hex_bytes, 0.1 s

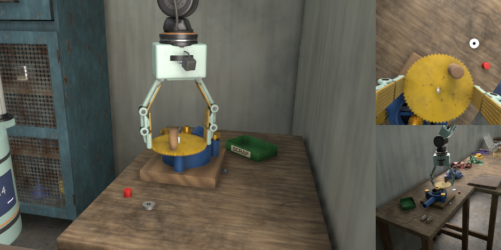R -22 291 806, 0 100 0, -98 0 -20, 137. Base. Camera 407, 0 30 95, 100 -1 0

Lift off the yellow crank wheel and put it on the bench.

806801760800800800464800800800
